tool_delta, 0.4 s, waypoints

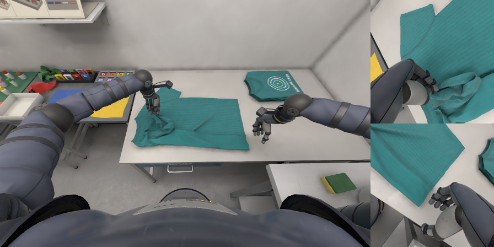R 338 552 274, 3 88 -47, -7 47 88, 44, tips 15 17 125, 21 76 125, 4 76 125, -12 77 122, -28 79 109. L -154 587 434, 0 87 -49, 1 -49 -87, 0, tips 12 -53 119, 21 -49 123, 2 -55 125, -12 -50 122, -27 -51 110. Base. Head 0 58. Camera 1533, 0 85 53, 100 0 0

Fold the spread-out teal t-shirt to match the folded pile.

R500500500500500500499t500500500i500500500m500500500r500500500l500500500 L500552487499500500500t508475483i499517491m503512495r500500500l500500500 B500500500 E500500
